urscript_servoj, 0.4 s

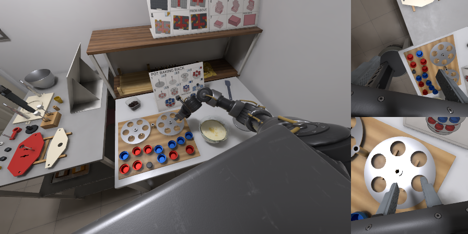R joints 34 39 -42 98 -66 -41 81, 543 -255 850, 39 22 -89, 50 -87 0, 42. L joints 145 35 -132 115 -68 36 -154, 460 300 1242, 0 0 -100, 72 -69 0, 110. Torso joints 826. Base. Head -26 54. Camera 116 -32 1512, 53 -25 -81, -43 -90 0
servoj([0.5850, 0.6867, -0.7329, 1.7144, -1.1460, -0.7100, 1.4192]) # right
rq_move(157) # right
servoj([2.5378, 0.6176, -2.3030, 2.0052, -1.1795, 0.6367, -2.6823]) # left
rq_move(0) # left
set_torso([0.826])
set_base([0.000, 0.000, 0.0000])
set_head([-0.4485, 0.9479])

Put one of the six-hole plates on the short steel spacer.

servoj([0.6281, 0.5688, -0.7989, 1.5331, -1.0745, -0.6753, 1.2097]) # right
servoj([2.5387, 0.6170, -2.3012, 2.0074, -1.1792, 0.6377, -2.6789]) # left
